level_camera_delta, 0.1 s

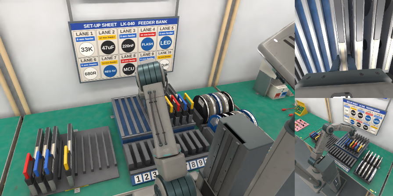R 25 728 937, 0 100 0, 96 0 29, 22. Base. Camera 827, 2 58 81, 100 -3 0

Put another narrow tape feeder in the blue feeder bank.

R500501499500500499510
